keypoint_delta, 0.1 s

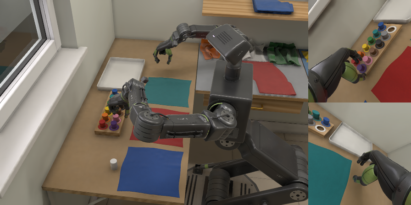R 40 1017 1659, -1 100 0, -95 -1 32, 43, tips 15 18 124, 24 76 125, 7 76 125, -10 40 66, -22 39 59. L -166 1038 1236, 1 100 0, 85 0 -53, 46, tips 15 -17 124, 24 -77 125, 6 -77 125, -10 -40 66, -22 -39 60. Base. Camera 1141, -1 62 78, 100 1 0

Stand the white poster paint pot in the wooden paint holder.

R500500500504500499496500501t500500500i500500500m500500500r500500499l500500499 L503501451507499500494500496t500500500i500500500m500500500r500500500l500500500 B500500500
